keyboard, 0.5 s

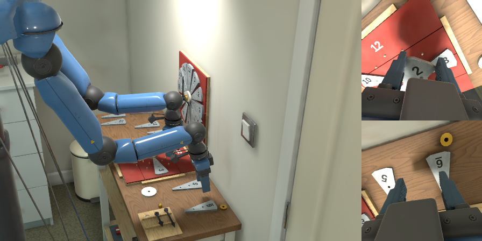R 93 1025 1422, 16 99 5, 26 1 -97, 60. L -21 1016 1634, 0 100 0, -42 0 -91, 53. Base. Camera 1106, 0 47 88, 100 -1 0

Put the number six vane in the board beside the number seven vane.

R> d17 f32 s31 e6 L> d15 f41 s23 e4 x9
